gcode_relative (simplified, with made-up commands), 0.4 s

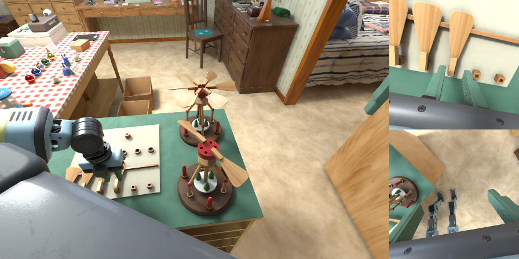R 490 -234 407, 0 0 -100, 0 -100 0, 110. L 307 397 72, 0 0 -100, 49 -87 0, 30. Base. Camera 124 31 616, 65 26 -71, 38 -93 0

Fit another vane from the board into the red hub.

T2 G91 G1 X-0.5 Y1.9 Z-7.7 A0.1 B0.0 C0.8 S29.7
